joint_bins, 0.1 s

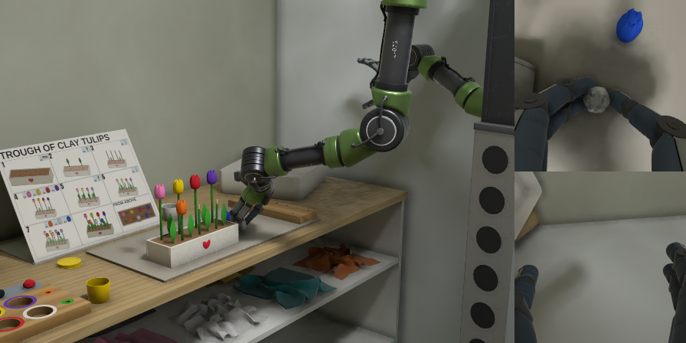R joints 4 -12 130 0 -75 0, 572 -253 372, 99 -7 -12, 12 0 99, 126, tips 0 -75 146, 12 74 147, -12 74 147. L joints 27 -2 79 50 -73 46, 509 326 33, 49 7 -87, 14 -99 0, 15, tips 0 15 143, 12 -14 146, -12 -20 147. Torso joints 776. Base. Camera -872 1472 611, 73 -64 -23, -66 -75 0

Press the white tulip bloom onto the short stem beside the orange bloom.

128 128 128 128 128 128 255 128 128 128 128 128 128 128 128 128 128 125 137 127 127 136 1 128 132 131 128 125 130 128 124 130 128 128 128 128
